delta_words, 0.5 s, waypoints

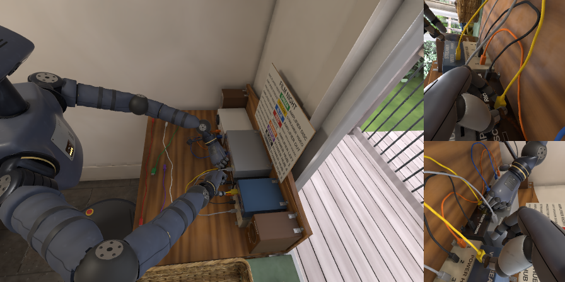R 106 728 415, 64 76 11, -13 -4 99, 16, tips 15 25 124, 15 69 126, 7 44 74, -10 40 66, -22 39 60. L 133 825 589, 62 79 1, -6 4 100, 4, tips 21 -34 123, 16 -61 126, 6 -45 62, -10 -43 56, -22 -42 51. Base. Camera 870, 7 74 67, 100 -9 0

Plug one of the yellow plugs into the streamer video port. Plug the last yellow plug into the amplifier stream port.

R right 3 down 2 away 1 tipaway 0 open 1t500500500i500500500m500500500r500500500l500500500 L right 6 down 1 away 7 cw 4 tipright 1 close 4t499467484i507538479m500501501r500500500l500500500 B500500500
